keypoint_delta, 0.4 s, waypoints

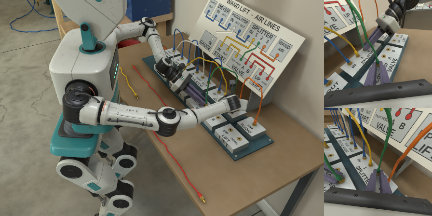R 339 922 1077, 23 62 75, 96 -1 -28, 12. L 204 924 1084, 75 55 -37, -44 0 -90, 12. Base. Camera 1783, 0 67 75, 100 0 0

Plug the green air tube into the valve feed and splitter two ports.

R500502500486500504514500496 L500498498495500490505500510
